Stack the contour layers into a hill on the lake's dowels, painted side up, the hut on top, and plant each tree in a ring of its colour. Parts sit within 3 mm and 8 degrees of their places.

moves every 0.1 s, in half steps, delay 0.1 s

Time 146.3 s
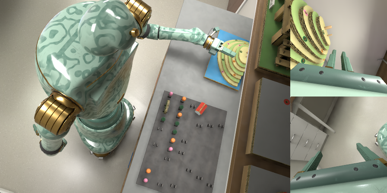C569 R388855332443553563581547535110e431756287 L641744399587500450474414455017e523751438

L462480427545520468500
L462480427544520467500
L462480427543522469500
L460480428541522467503e507498501
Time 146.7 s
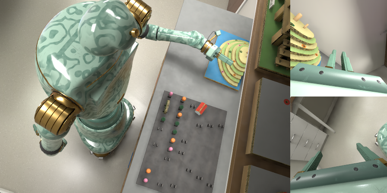C569 R388855333443553563581547535110e431756287 L633740383578500438450441437017e523751438

L459482429540524466500e507498501
L459484429538524465503
L458488431538524465500
L455490434537524463504
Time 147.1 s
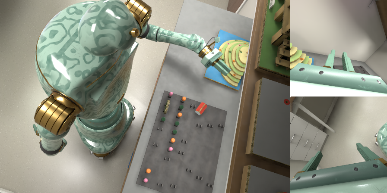C569 R388855332443553563581547535110e431756288 L625736369566501425428475436024e525751438

L455490437537526463500
L456492438534526463504
L455494442532528462500e524492503
L455498445532528462504
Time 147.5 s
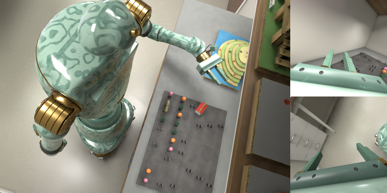C569 R388855333443553563581547535110e431756288 L616735355552506415415512449032e529749440

L454500447530530462500
L454502449528530461500
L453502454528532461500
L453504457528532461500
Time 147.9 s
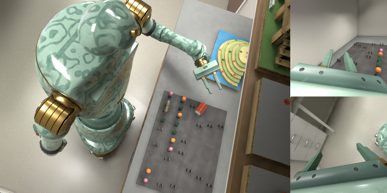C569 R388855333443553563581547535110e431756288 L605735343532513406416549478036e535747441

L453508459525532461500
L455510461525534461503e532490494
L456510465524534462500
L456510468522536461500
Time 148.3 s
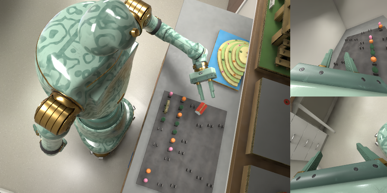C569 R388855332443553563581547535110e431756288 L595737335514524404432573508039e542744440

L455512472521536462500
L457512476520538461500
L460514479520538461500
L460516482520538461500
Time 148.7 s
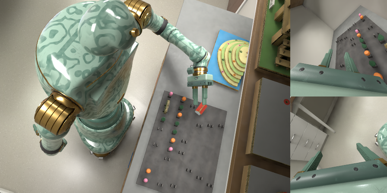C569 R388855333443553563581547535110e431756288 L586739330496537407461585535039e550741438

L461516486520538464500
L461516489520540464500
L464518492517540464500e533488479
L466520493517542464500e532490475
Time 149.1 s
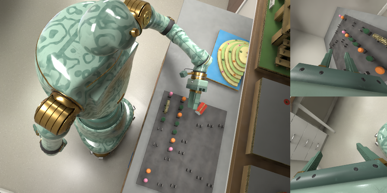C569 R388855333443553563581547535110e431756288 L578743327483551416497585552039e557737435

L466520496516542465500e532488475
L469518498517542467500e532484475
L469520501517544467500
L470520503517544467500
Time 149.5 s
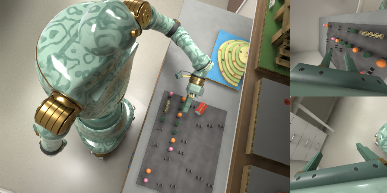C569 R388856332443553563581547535110e431756288 L572747327474564428531576557039e564734430

L473520505516544468500
L475518507516544468500
L476518511516544468500
L478518512517546470500
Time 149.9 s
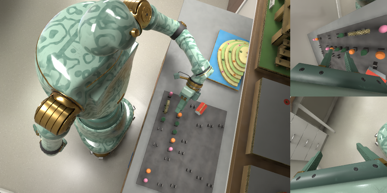C569 R388855333443553563581547535110e431756288 L566751328470580448568556547039e569731424

L479518514517546470500
L481518515517546470500
L482518516519546471500
L485518519519546471500
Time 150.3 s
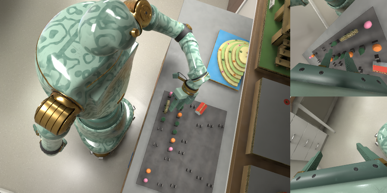C569 R388855333443553563581547535110e431756288 L562755332474591468591534525039e574727418

L488518519519546471500e514488467
L489516520520546472500e513490468
L489516520519546474500
L492514520517542475500
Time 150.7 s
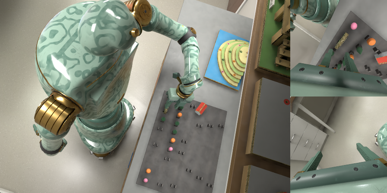C569 R388855332443553563581547535110e431756288 L560759336487598488599513495039e577725411

L494512516515536478500
L496508513513528482500
L496506510511520488500
L497504506507514493500
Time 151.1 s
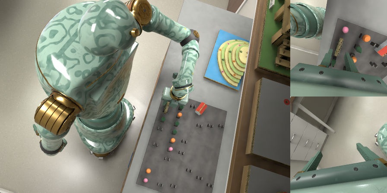C569 R388855332443553563581547535110e431756288 L559761338498600498597502475039e579722407

L499502504503508497500
hold
hold
hold
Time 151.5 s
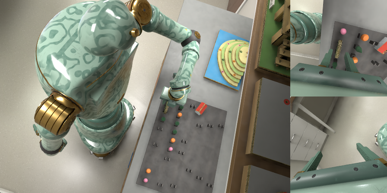C569 R388855332443553563581547535110e431756288 L559761339500600500596500471039e579722407

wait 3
L500504500
L499512499499502499486
L497520500
L497526500500500500500
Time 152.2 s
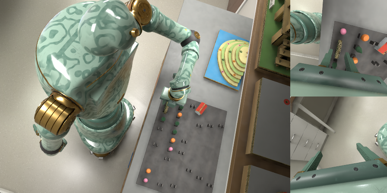C569 R388855332443553563581547535110e431756288 L559763339500600500595500470024e578724407

L500524500
L500516500
L500508500
hold
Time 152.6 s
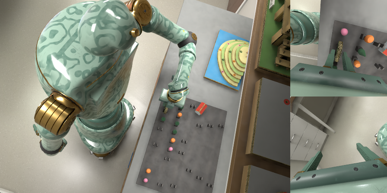C569 R388855332443553563581547535110e431756288 L559767339500600500595500470025e576726408

hold
L500498500500500500485
hold
hold
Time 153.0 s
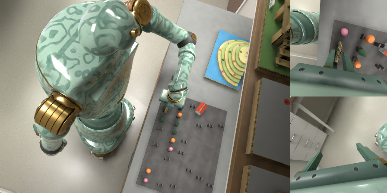C569 R388855332443553563581547535110e431756288 L559767339500600500595500470011e576726408

hold
hold
L500500500500500500497
L500500500500500500507
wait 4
L499490501
L499476501
L499460501
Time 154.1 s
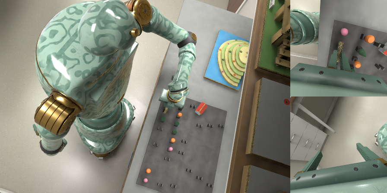C569 R388855333443553563581547535110e431756288 L559766339500600500595500470011e577725408

L501450501497498503500
L508452500489490509500e509484517
L518458501479482514500
L531464502475472518500
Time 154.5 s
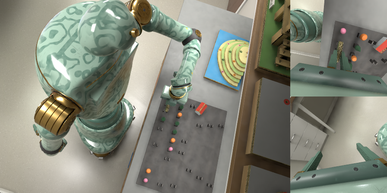C569 R388856332443553563581547535110e431756287 L560757339496600495597502475011e580721411

L541466503471464520500
L548468507470462521500
L553470511468460520500
L554474515467460518500
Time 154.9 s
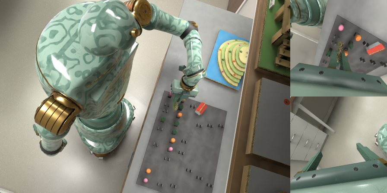C569 R388855332443553563581547535110e431756287 L569750340486595472599514498011e575723425

L556476516468460517500
L560480520469458515500e457516561
L562482522469458515500
L563484526468456514500
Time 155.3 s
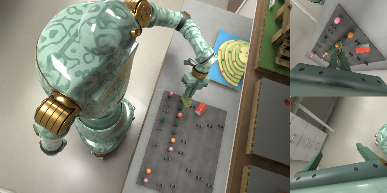C569 R388855332443553563581547535110e431756288 L583745344488582444592531526011e567725438

L563486529469456513500
L566488531471456514500
L565490533471458514500
L565490536469458513500e447528525
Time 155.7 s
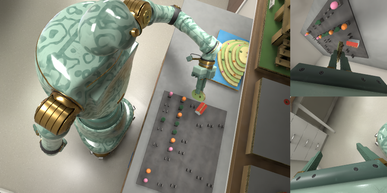C569 R388855333443553563581547535110e431756288 L595743350499570428579545542011e558728448

L564492540469456513500
L560492544469456513500
L557492550468456511500
L555494556468458511500
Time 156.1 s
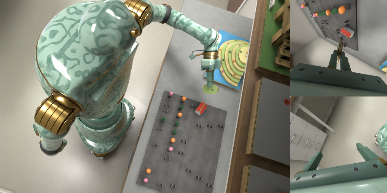C569 R388855333443553563581547535110e431756287 L610741360521551416555564553011e546734451

L553494560468458511500
L551496563468456511500e441540484
L548496566466456510500
L545498569468458508500
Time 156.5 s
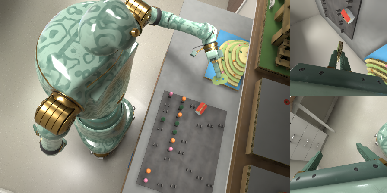C569 R388855332443553563581547535110e431756287 L619740372541536416536578551011e534742449

L545498572466458507500
L544498573466458507500
L541500576465458508500
L537500578463458507500
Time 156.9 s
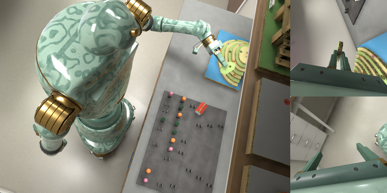C569 R388855333443553563581547535110e431756287 L630740389566518427515592537011e525748444

L536502582465456506500e470530453
L534504584465458506500e477528451
L533504582465460506500
L528502572468464503500
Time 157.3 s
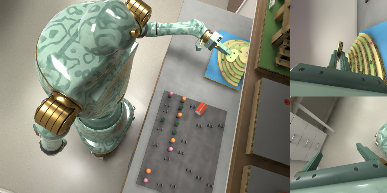C569 R388855333443553563581547535110e431756287 L637741407585506448503599515011e520753435

L522504561475470501500
L514502543480478501500
L509502525489486500500
L503500511494494500500
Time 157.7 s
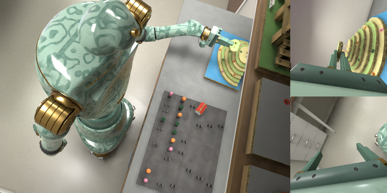C569 R388855332443553563581547535110e431756287 L640742416592500462500600501011e519755430

hold
hold
hold
hold
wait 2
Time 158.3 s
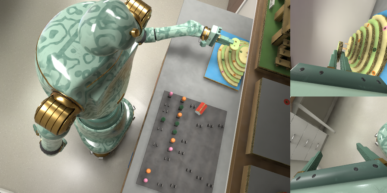C569 R388855332443553563581547535110e431756287 L641742417593500463500600500011e519755430

L508498497
L520498494
L536500490
L549500485501498501500e547498481
L556502484e554496477
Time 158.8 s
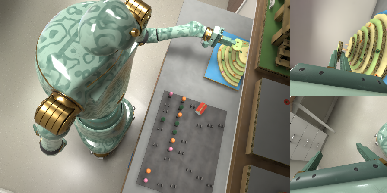C569 R388856332443553563581547535110e431756287 L647742415593500463500600501011e526754428

L557502482500498503500
L556504484500498503500
L552506485
L538508489501498501500
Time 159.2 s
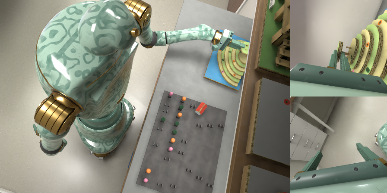C569 R388855333443553563581547535110e431756288 L658743412593501464499600501011e537753425

L524510492
hold
L503502500
hold
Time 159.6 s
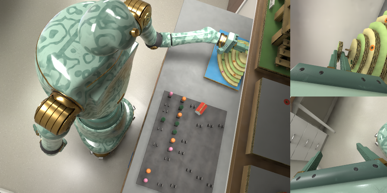C569 R388855333443553563581547535110e431756288 L662744410594502465499600501011e540752423

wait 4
L497502497
L496504496
L497510497
L499512499
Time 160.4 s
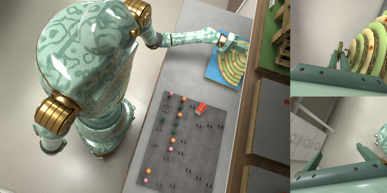C569 R388856332443553563581547535110e431756288 L662745410594502465499600501011e539752423

L500514500
L500512500
L500510500
hold
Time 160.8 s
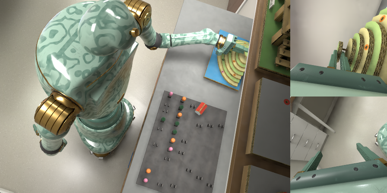C569 R388855332443553563581547535110e431756288 L662748410594502465499600501011e539752423

hold
hold
L500498500500500500510
L500498500500500500506
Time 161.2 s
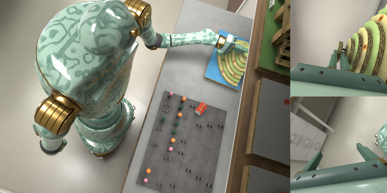C569 R388855333443553563581547535110e431756288 L662748410594502465498600501016e539752423

hold
hold
L496498502
L492498503
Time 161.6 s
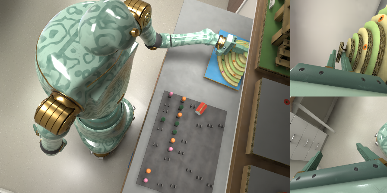C569 R388855333443553563581547535110e431756288 L662748410594502465498600501017e539752423

L483500506
L476500508
L475500509
L480500506
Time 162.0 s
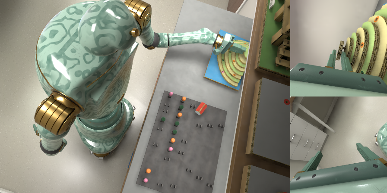C569 R388856332443553563581547535110e431756288 L657748412594502465498600501017e535753424

L487500505
hold
hold
hold
L493498502500502503500e494502500
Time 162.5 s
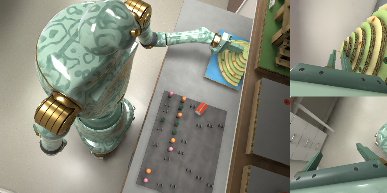C569 R388855332443553563581547535110e431756288 L656748412594502465498600501017e533754425

L483498504497504506500
L476496502493512513500
L474492498492516520500
L477490490490520529500
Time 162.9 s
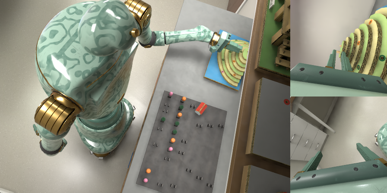C569 R388856332443553563581547535110e431756287 L653747413591507460492600499017e531752431

L481490480490522534500
L486492474489520539500
L489494468489518541500e530466544
L490494464490514543500
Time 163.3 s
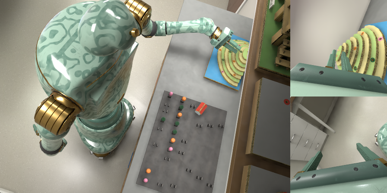C569 R388855332443553563581547535110e431756288 L649746409581526448466594494017e535746441

L491494459492510544500
L488498457493506546500
L488498454495504547503
L485498451496500545500e549460518
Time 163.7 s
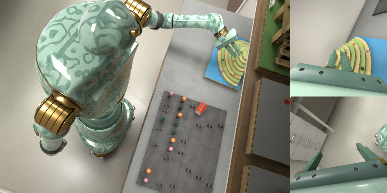C569 R388855333443553563581547535110e431756288 L646745399564549441435576492020e544738448

L482498448499496545517e548462509
L477502446499492545500
L474502446500490544518
L470506447502488542500
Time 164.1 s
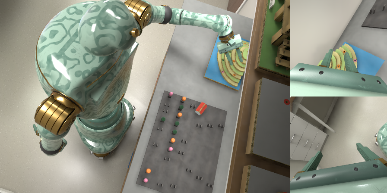C569 R388855332443553563581547535110e431756287 L643746390551565444417555488051e554730450

L467506448502484542519
L462508446503482541500e539480481
L460510446504480539500
L457512444504478537500
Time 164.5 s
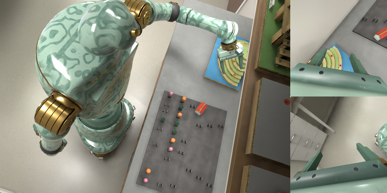C569 R388855333443553563581547535110e431756287 L636747379536579451407529478074e562725446

L455514442506476535500
L455516442507474534500
L457518441510472534500e532500451
L454522441510472531500
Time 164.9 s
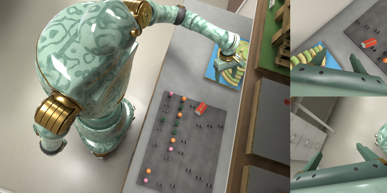C569 R388855332443553563581547535110e431756287 L627750367524589461408508462074e569723438

L454524438511472529500
L452526440515470528500
L452526440518470525500
L451528438522470523500
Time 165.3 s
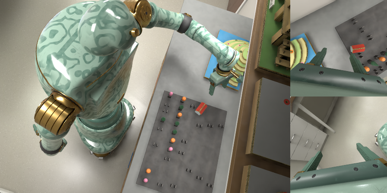C569 R388855332443553563581547535110e431756288 L615756352511597477419495441074e575723426

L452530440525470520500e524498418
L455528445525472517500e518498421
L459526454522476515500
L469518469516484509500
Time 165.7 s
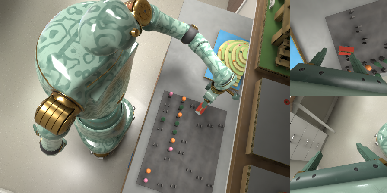C569 R388855332443553563581547535110e431756287 L607761342503600494432498427074e579722409

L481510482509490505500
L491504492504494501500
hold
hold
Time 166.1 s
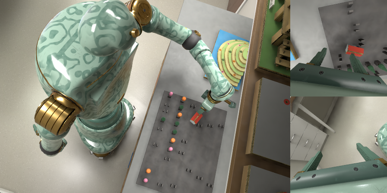C569 R388855332443553563581547535110e431756287 L604763339500600501437501422074e580721405

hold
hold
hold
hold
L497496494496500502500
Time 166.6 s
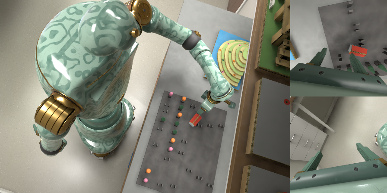C569 R388855332443553563581547535110e431756287 L604763339500600501437501422074e580721406

L495494485492498503500
L489488471489498503500
L484484458487500502500
L475486447493502502500
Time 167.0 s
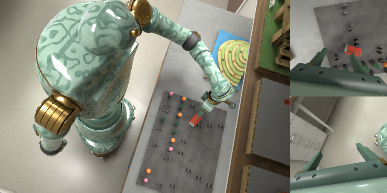C569 R388855333443553563581547535110e431756287 L601761332498600493437493422074e580721404

L471494446499504501500
L473502456503504500500e494504456
L476508470507504498500
L484510485510504498500
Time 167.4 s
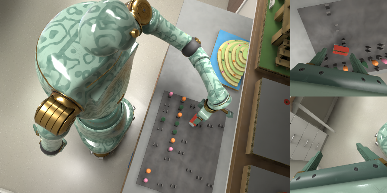C569 R388856332443553563581547535110e431756287 L596761324498600495435495424074e579722395

L491508495508504497500
L497504500506502497500
hold
hold
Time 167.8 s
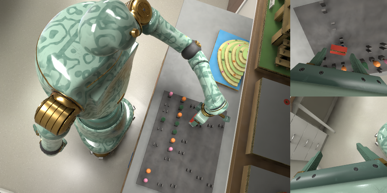C569 R388855333443553563581547535110e431756287 L595763323500600500434500425074e579721392

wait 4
L496506502501500501500
L494512503503502503493
L496522502
L497528500
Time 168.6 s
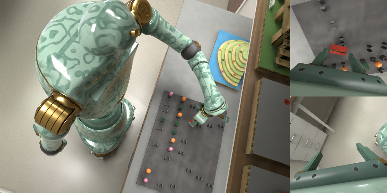C569 R388855332443553563581547535110e431756287 L594765323499600501434500425067e578722392

L499526501
L499518501
L500508500
L500502500501500499500
